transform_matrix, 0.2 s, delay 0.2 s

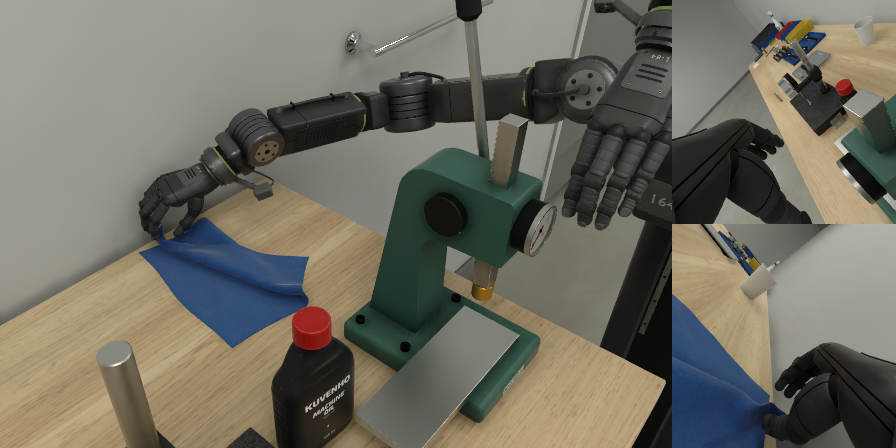R 567 -642 933, 35 -27 -90, 90 -18 40, 27, tips 13 19 104, 18 59 105, 3 59 105, -11 59 102, -23 61 92. L 470 -67 1217, 0 0 -100, -100 0 0, 81, tips 13 10 103, 18 -89 104, 3 -90 105, -11 -90 102, -24 -88 86. Camera 964 60 1513, -60 -53 -60, -66 75 0
right matrix: 0.274 0.897 0.346 0.567 0.944 -0.182 -0.275 -0.642 -0.184 0.402 -0.897 0.933; gripper: 0.027; thumb: 0.013 0.019 0.104; index: 0.018 0.059 0.105; middle: 0.003 0.059 0.105; ring: -0.011 0.059 0.102; little: -0.023 0.061 0.092
left matrix: 0.001 -1.000 -0.002 0.470 -1.000 -0.001 0.002 -0.067 -0.002 0.002 -1.000 1.217; gripper: 0.081; thumb: 0.013 0.010 0.103; index: 0.018 -0.089 0.104; middle: 0.003 -0.090 0.105; ring: -0.011 -0.090 0.102; little: -0.024 -0.088 0.086

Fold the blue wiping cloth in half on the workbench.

right matrix: 0.167 0.931 0.323 0.547 0.969 -0.096 -0.227 -0.620 -0.180 0.351 -0.919 0.978; gripper: 0.029; thumb: 0.013 0.018 0.104; index: 0.018 0.061 0.105; middle: 0.003 0.060 0.105; ring: -0.011 0.061 0.102; little: -0.023 0.063 0.092
left matrix: 0.001 -1.000 -0.001 0.470 -1.000 -0.001 0.001 -0.067 -0.001 0.001 -1.000 1.217
